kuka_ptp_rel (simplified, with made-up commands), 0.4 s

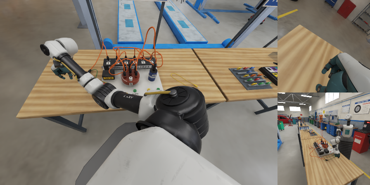R joints 55 -5 68 20 -91 -30, 659 -109 99, -6 4 -100, 77 64 -2, 17, tips 15 25 124, 15 69 125, 7 43 74, -10 40 66, -21 39 59. Torso joints 295. Base. Head -52 55. Camera 72 -59 580, 29 -45 -85, -79 -61 6

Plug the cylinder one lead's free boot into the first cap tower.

PTP_REL {A1 0.31, A2 0.07, A3 -0.83, A4 0.09, A5 0.39, A6 -0.12}
GRIP(16.5)
SET_base({forward 29.6, left 0.7, turn_left -4.53})
